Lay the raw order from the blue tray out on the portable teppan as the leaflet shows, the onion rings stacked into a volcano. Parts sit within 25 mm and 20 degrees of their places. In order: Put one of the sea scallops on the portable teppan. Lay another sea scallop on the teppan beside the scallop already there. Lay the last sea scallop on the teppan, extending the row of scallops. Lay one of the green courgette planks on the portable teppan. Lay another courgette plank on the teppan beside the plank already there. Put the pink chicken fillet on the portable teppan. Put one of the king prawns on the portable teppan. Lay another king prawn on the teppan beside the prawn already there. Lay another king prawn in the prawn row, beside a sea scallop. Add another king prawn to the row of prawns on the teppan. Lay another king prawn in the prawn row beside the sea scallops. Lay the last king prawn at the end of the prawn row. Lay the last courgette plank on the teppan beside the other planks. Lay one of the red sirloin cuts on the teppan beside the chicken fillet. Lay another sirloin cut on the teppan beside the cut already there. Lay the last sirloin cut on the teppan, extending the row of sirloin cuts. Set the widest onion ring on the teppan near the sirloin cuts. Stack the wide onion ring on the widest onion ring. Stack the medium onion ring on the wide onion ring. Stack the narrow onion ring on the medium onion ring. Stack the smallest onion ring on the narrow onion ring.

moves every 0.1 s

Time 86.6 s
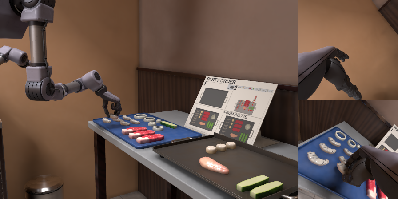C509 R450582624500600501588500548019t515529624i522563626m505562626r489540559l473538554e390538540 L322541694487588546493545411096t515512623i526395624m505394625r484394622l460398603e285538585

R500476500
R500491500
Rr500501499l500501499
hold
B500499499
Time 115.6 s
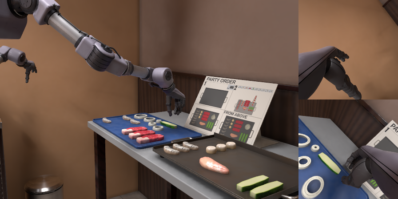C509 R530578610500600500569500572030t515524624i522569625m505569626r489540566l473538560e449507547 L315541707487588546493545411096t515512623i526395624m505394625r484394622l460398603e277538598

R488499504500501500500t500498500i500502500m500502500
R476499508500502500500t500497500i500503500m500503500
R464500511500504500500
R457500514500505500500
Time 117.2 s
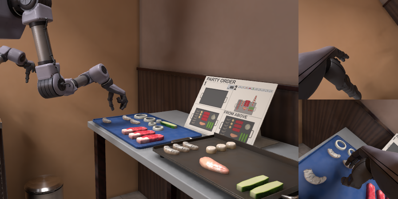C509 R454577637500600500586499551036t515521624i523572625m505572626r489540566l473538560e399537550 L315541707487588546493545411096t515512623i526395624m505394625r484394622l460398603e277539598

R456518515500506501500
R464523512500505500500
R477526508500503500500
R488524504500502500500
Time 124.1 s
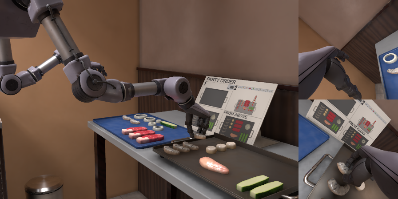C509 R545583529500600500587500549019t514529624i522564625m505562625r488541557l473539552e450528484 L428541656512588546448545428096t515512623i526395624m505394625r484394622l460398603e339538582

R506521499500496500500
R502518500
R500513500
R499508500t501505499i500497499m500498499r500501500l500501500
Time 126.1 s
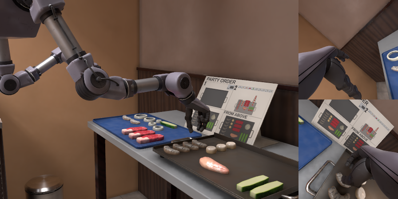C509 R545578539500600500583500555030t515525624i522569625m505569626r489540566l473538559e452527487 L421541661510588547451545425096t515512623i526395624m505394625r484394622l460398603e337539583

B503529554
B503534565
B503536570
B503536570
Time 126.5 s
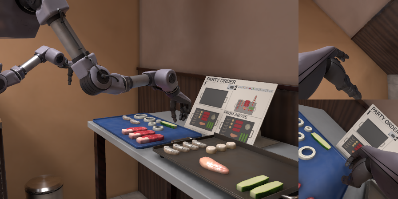C509 R530578585500600500571500570030t515525624i522569625m505569626r489540566l473538559e450527515 L386541681501588548467545417096t515512623i526395624m505394625r484394622l460398603e319538588

B503535567
B503530558
B502524546
B502517532
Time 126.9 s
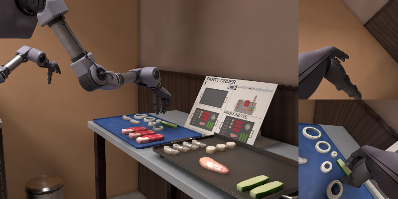C509 R512578621500600500559500581030t515525624i522569625m505569626r489540566l473538559e443527540 L353541692494588547480545413096t515512623i526395624m505394625r484394622l460398603e301538590

B501508515
hold
hold
hold
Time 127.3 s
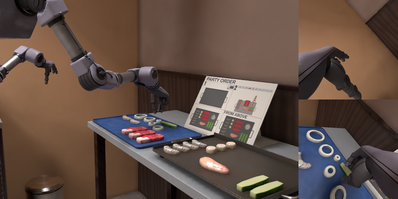C509 R510578623500600500558500582030t515525624i522569625m505569626r489540566l473538559e442527544 L351541692493588547482545413096t515512623i526395624m505394625r484394622l460398603e299538589

hold
hold
hold
R490497504500504500500t500497500i500503500m500503500
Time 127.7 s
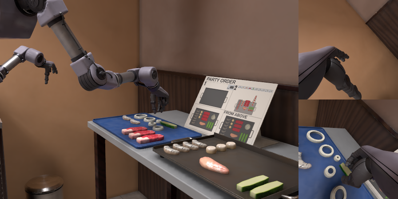C509 R510578624500600500558500581030t515525624i522569625m505569626r489540566l473538559e442527544 L351541693493588547482545413096t515512623i526395624m505394625r484394622l460398603e299538589

R478494508500508500500
R466496512500511500500t500497500
R459498515500514500500
R454503517500516500500
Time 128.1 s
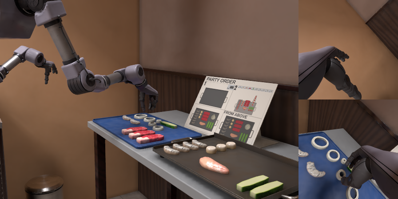C509 R495576629500600500572500569036t515522624i523572625m505572626r489540566l473538559e430532547 L351541693493588547482545413096t515512623i526395624m505394625r484394622l460398603e299539589

R456508517500516500500
R464517514499516500500
R472525510499515500500
R484528506500510500500
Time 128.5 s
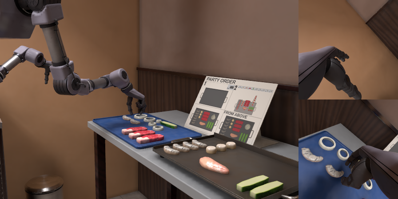C509 R480584635500600500586500551036t515521624i523572625m505572626r489540566l473538559e413535556 L351541693493588547482545413096t515512623i526395624m505394625r484394622l460398603e299539589

R492525503500505500500
R498514501500502500500
R500505500
hold
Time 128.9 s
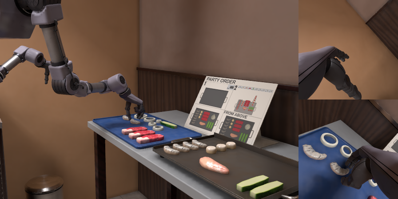C509 R479589635500600500587500549036t515521624i523572625m505572626r489540566l473538559e411535557 L351541693493588547482545413096t515512623i526395624m505394625r484394622l460398603e299538589

hold
R500500500
hold
R497502505
R493504512500499500500
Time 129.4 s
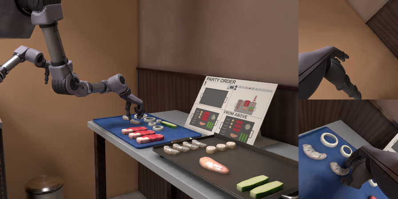C509 R479590636500600500587500549036t515521624i523572625m505572626r489540566l473538559e411535558 L351541693493588547482545413096t515512623i526395624m505394625r484394622l460398603e299538589

R492509514500498500500t500504500i500496500m500496500
R496514508t500505500i500495500m500494500
R499515501t500505500i500495500
R501509499t500504500i500495500m500494500
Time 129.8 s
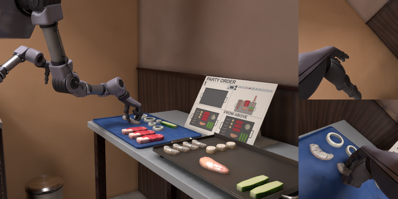C509 R477595640500600500586500550027t515526624i522568625m505567626r489540566l473538559e410534561 L351541693493588547482545413096t515512623i526395624m505394625r484394622l460398603e299539589

R501504500t500504500i500495500m500494500
Rt500504500i500495500m500494500
Rt500500499i500499500m500499500
Rt500505498i500498499m500498498r500500499l500500499
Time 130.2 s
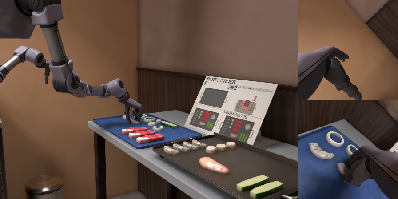C509 R477596640500600500586500550021t515527625i522564626m505562626r489540566l473538559e410534561 L351541693493588547482545413096t515512623i526395624m505394625r484394622l460398603e299538589

Rt501508498i500497499m500497498r500500497l500500497
hold
R500498500r500500497l500500498
R500495500r500500497l500500498
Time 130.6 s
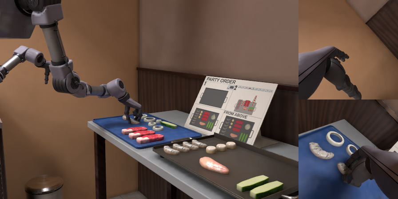C509 R477596640500600500586500550019t515529624i522564625m505562625r489540563l473538557e410534561 L351541693493588547482545413096t515512623i526395624m505394625r484394622l460398603e299539589

R500487500t500506499l500500498
R500476500r500500497l500500498
R500476500
R499489500r500501498l500501498
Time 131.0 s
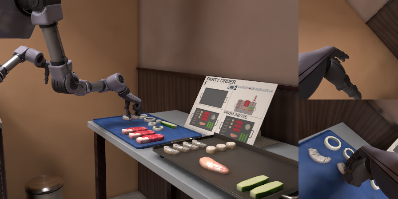C509 R477588640500600500586500550019t515529624i522564625m505562625r489540559l473538554e410534560 L351541693493588547482545413096t515512623i526395624m505394625r484394622l460398603e299538589

R499497500
R500500500
Rr500501499l500501499
hold
R501498499
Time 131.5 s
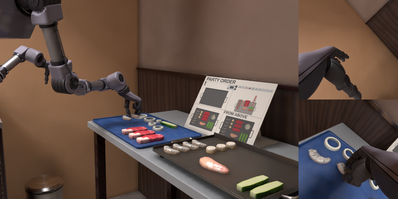C509 R477587639500600500586500550019t515529624i522564625m505562625r488542558l472540552e410534560 L351541693493588547482545413096t515512623i526395624m505394625r484394622l460398603e299538589

R504490495
R508481489
R517480479
R525483468
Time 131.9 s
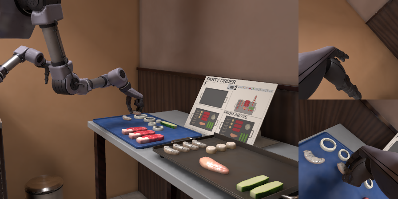C509 R481581635500600500586500550019t515529624i522564625m505562625r488542557l472540552e412535556 L351541693493588547481545413096t515512623i526395624m505394625r484394622l460398603e299538589

R531488461
R533493457
R533497457
R533499456
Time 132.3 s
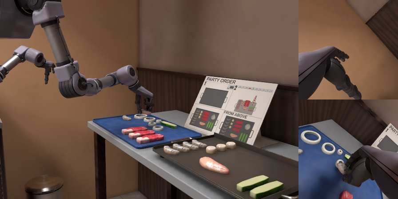C509 R494578617500600500586500550019t515529624i522564625m505562625r488542557l472540552e425535539 L351541693493588547481545413096t515512623i526395624m505394625r484394622l460398603e299538590

R533499458
R534499457
R534499456
R533499456
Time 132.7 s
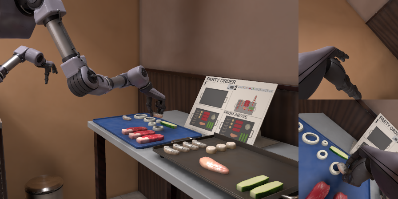C509 R508577599500600500586500551019t515529624i522564625m505562625r488542557l472540552e438528520 L351541693493588547482545413096t515512623i526395624m505394625r484394622l460398603e299538590

R533499456
R533499458
R534499457
R533498457
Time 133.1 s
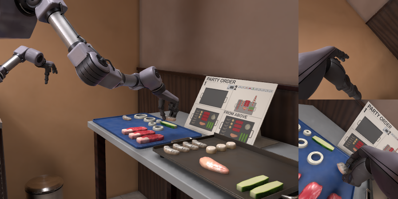C509 R522577580500600500586500551019t515529624i522564625m505562625r488542557l472540552e451515504 L351541693493588547482545413096t515512623i526395624m505394625r484394622l460398603e299538590

R533498456
R533499457500499500500
R534499457
R534499457
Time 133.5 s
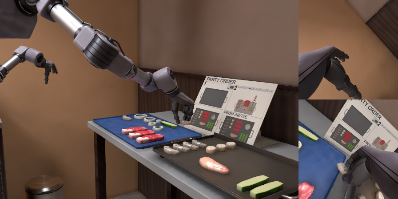C509 R536576561499600500586501551019t515529624i522564625m505562625r488542557l472540552e460500495 L351541693493588547482545413096t515512623i526395624m505394625r484394622l460398603e299538589

R534501456
R532504458
R530508461
R527512465
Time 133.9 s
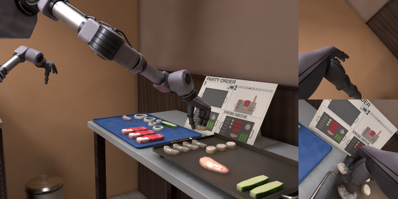C509 R550578543499600500586500551019t515529624i522564625m505562625r488542557l472540552e464495496 L351541693493588547482545413096t515512623i526395624m505394625r484394622l460398603e299538589

R520518474
R512522485
R505523494
R501519498
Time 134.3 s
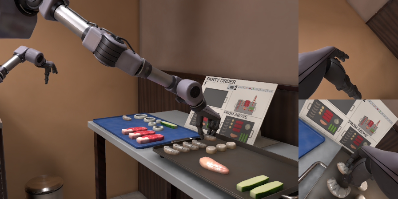C509 R556586535499600501586500551019t515529624i522564625m505562625r488542557l472540552e465501507 L351541693493588547482545413096t515512623i526395624m505394625r484394622l460398603e299539589

R500513500
R500508500t501504499m500498499
R500504500t500501500i500499500m500499500
R500502500t500499500i500501500m500501500
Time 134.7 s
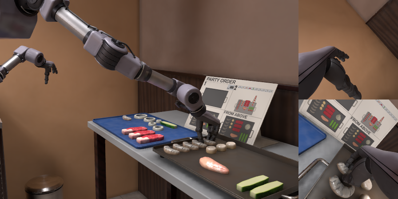C509 R556590535499600500586500551020t515529624i522564625m505563625r488542557l472540552e465504511 L351541693493588547482545413096t515512623i526395624m505394625r484394622l460398603e299538589

hold
Rt500499500i500501500m500501500
Ri500501500m500501500
Rt500497500i500503500m500503500
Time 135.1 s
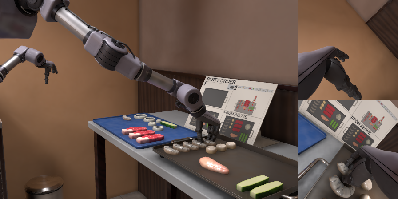C509 R556590535500600500586500551023t515527624i522565626m505564626r488542557l472540552e465504512 L351541693493588547482545413096t515512623i526395624m505394625r484394622l460398603e299538589

Rt500497500i500504500m500504500
Ri500504500m500504500r500499502l500499501
R500498500m500503500r500499505l500499504
R501487499r500499506l500498505
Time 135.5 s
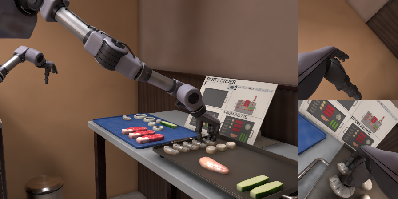C509 R556590535500600500586500551030t515524624i522569626m505569626r488541560l473539554e465504511 L351541693493588547482545413096t515512623i526395624m505394625r484394622l460398603e299538589

R499476501r500499505l500499505
R491472512r500500504
R480477526t500499500i500501500m500501500r500500502l500500502
R471485538501501500500t500497500i500503500m500503500
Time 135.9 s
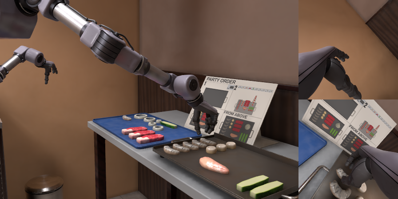C509 R553580540500600499586501551031t515524624i523570626m505570626r489540565l473538559e464497498 L351541693493588547482545413096t515512623i526395624m505394625r484394622l460398603e299538589

R467492544r500500501
R466497545
R466499545500501500500
R466500546
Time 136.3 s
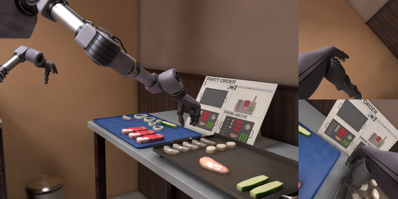C509 R539577559500600499587500550036t515521624i523573626m505572626r489540566l473538559e459501496 L351541693493588547482545413096t515512623i526395624m505394625r484394622l460398603e299539589

R466499547501501501500
R466499546501501501500
R467499544
R466500545500501500500
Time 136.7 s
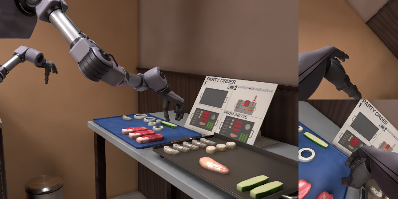C509 R524577579500600500587500549036t515521624i523573626m505572626r489540566l473538559e451514504 L351541693493588547482545413096t515512623i526395624m505394625r484394622l460398603e299539589

R466500546
R467499545
R467499545
R466499545500501500500
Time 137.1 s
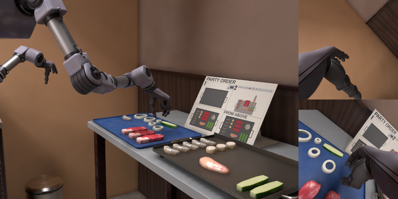C509 R510577598500600500588500548036t515521624i523573626m505572626r489540566l473538559e439528520 L351541693493588547482545413096t515512623i526395624m505394625r484394622l460398603e299539589

R465500546
R467500545
R466499546500501500500
R467499545
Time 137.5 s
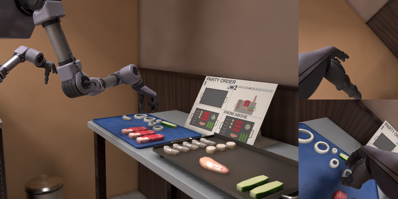C509 R495576618500600500589500547036t515521624i523573626m505572626r489540566l473538559e425535541 L351541693493588547482545413096t515512623i526395624m505394625r484394622l460398603e299539589

R466500545
R467500544
R466501544500501500500
R466504545
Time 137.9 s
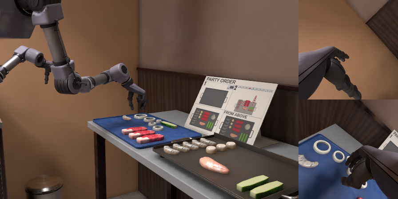C509 R481576637500600500589500546036t515521624i523573626m505572626r489540566l473538559e412534560 L351541693493588547482545413096t515512623i526395624m505394625r484394622l460398603e299539589

R467509544500501500500
R471517539
R477523531
R485526519501501501500
